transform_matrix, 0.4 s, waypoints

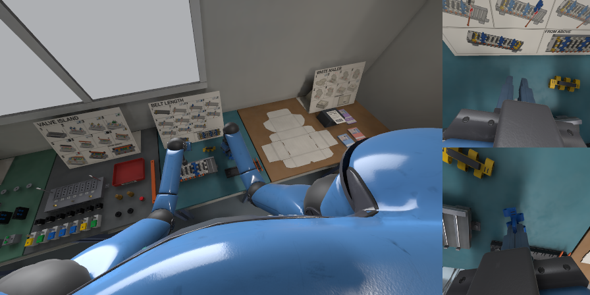R 516 -188 63, 0 0 -100, 40 -92 0, 5. L 615 58 80, 49 -10 -87, -20 -98 0, 15. Base. Camera 97 -20 848, 51 -14 -85, -27 -96 0
right matrix: 0.918 0.396 -0.001 0.516 0.396 -0.918 -0.003 -0.188 -0.002 0.002 -1.000 0.063; gripper: 0.005
left matrix: 0.848 -0.203 0.490 0.615 -0.176 -0.979 -0.101 0.058 0.500 -0.001 -0.866 0.080; gripper: 0.015
base: 0.000 0.000 0.000

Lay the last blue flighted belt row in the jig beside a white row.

right matrix: 0.997 0.072 0.000 0.487 0.072 -0.997 0.001 -0.081 0.000 -0.001 -1.000 0.090; gripper: 0.000
left matrix: 0.848 -0.203 0.490 0.615 -0.176 -0.979 -0.102 0.059 0.501 0.000 -0.866 0.080
